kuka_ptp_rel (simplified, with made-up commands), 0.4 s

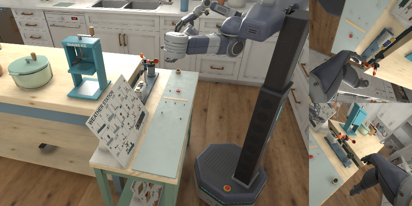R joints 41 74 -64 81 86 -68 -22, 585 -116 1117, 10 14 -99, 57 80 17, 96, tips 15 -12 123, 21 106 124, 4 106 125, -13 107 122, -28 104 102. L joints 67 101 -95 130 60 -59 -92, 472 218 1114, 96 7 -27, 24 27 93, 68, tips 15 -5 124, 24 -88 126, 7 -88 125, -10 -40 66, -21 -39 60. Torso joints 658. Base. Camera -356 1167 1705, 56 -57 -61, -73 -69 -2

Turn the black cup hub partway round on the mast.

R: PTP_REL {A1 0.06, A2 -0.13, A3 -0.06, A4 0.02, A5 -0.05, A6 0.07, A7 -0.09}
L: PTP_REL {A1 -3.58, A2 -1.56, A3 6.70, A4 -7.78, A5 15.13, A6 -7.32, A7 3.10}
SET_torso({t1 1.0})
